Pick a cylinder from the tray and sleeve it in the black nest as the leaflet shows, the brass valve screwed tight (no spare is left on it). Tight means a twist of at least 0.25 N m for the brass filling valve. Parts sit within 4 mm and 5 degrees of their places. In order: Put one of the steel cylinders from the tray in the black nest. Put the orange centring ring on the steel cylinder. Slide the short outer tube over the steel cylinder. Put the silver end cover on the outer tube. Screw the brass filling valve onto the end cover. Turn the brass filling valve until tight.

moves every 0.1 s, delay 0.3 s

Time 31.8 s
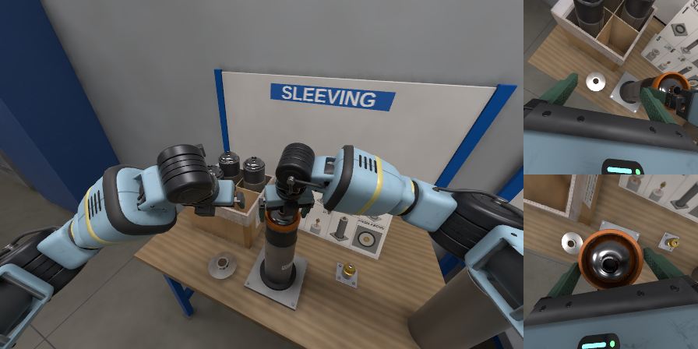C534 R517599347497597526599500511110e588557303 L472581343503582557600499497110e405574296

R501486496 L506495491499508500500e496491501
R503472492500501500496 L513488482497516501500e491481503
R514465487501503500500 L519481473496524501500e488468505
R527469482501505500492 L522479466495529502500e488463505
R541478480503508500500 L524478463495530502500e496471505
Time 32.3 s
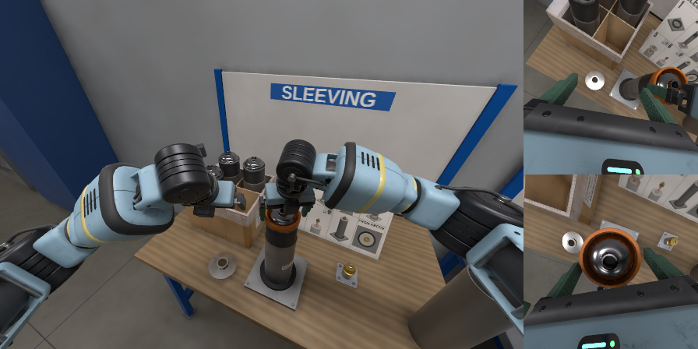C534 R517595346497597526599500511110e588556303 L474580340507583555599499489110e405573296

R551487480504510500493 L523478464496530502500e504481505
R555492479503511499500 L520482470496526502500
R556492479503512499492 L514486478497519502500
R557491479504513500500 L508492488498511501500
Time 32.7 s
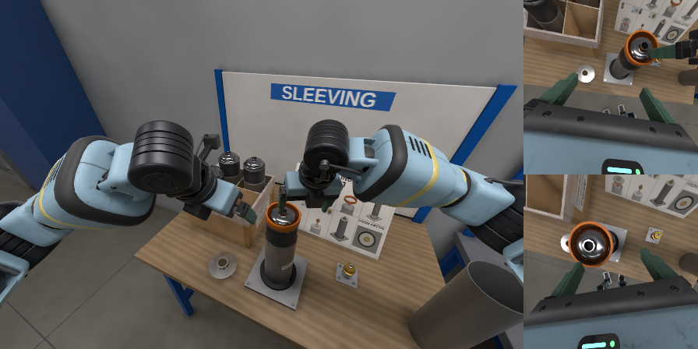C534 R531583338500596530600500502094e599550300 L484571326525587543586500449110e401559299

R556492478504514500495
R557493478503512499500
R557495478502510499497 L499500500
R556501478502509499500
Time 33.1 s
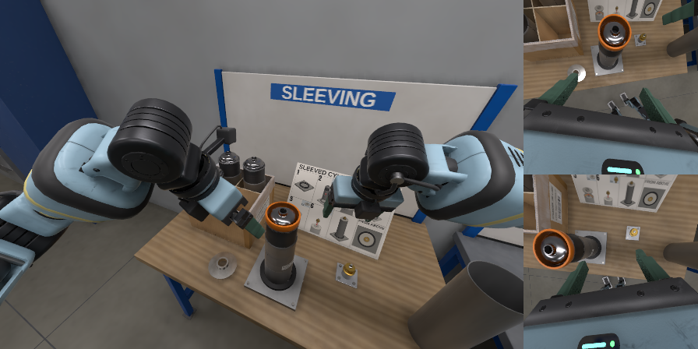C534 R555579329506594535599500484080e619549287 L489566318533589533571500430110e404555300

R556505478503509499500
R556508478503511498500
R556509478503513498496
R556511478504513498500 L500500500
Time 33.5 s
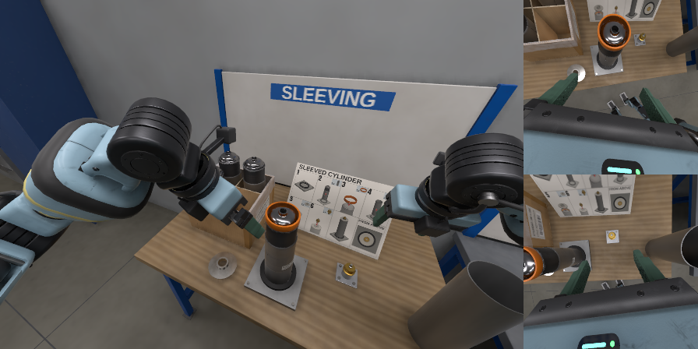C534 R579578319512592538595500469077e636548266 L489566318533589533571499430110e404555300

R555511479504512498500
R556511478503511498500
R553510479503511498497e500487442
R545508482503509498500e496491455
